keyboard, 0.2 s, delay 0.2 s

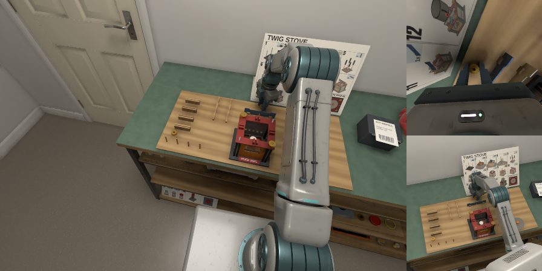R 278 683 659, 0 100 0, 28 0 -96, 24. Camera 710, 0 81 58, 100 0 0

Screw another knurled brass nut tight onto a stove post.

> r14 s1 q1 x6
